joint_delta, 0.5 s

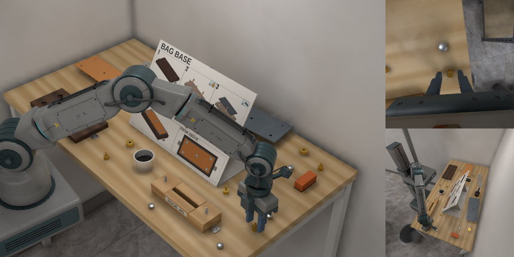R joints 37 55 -15 69 14 58 -52, 520 -453 27, 0 -1 -100, -1 -100 1, 35. Torso joints 485. Base. Camera -254 -1243 1202, 46 64 -62, 81 -58 0

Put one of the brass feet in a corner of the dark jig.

R502506502502501491499500
